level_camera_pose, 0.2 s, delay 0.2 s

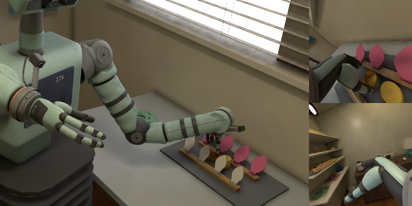R -71 403 669, 90 38 20, 28 -17 -94, 81, tips 13 -10 103, 18 89 104, 3 90 105. L 308 865 1375, 15 99 4, 23 0 -97, 64, tips 13 -1 105, 18 -78 105, 3 -78 105. Base. Camera 937, 4 46 89, 100 -9 0
R482601417590538520528483406081t500500500i500500500m500500500 L577716594515599504523500403064t500500500i500500500m500500500 B500500500

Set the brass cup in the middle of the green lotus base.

L577725594515599504523500403064
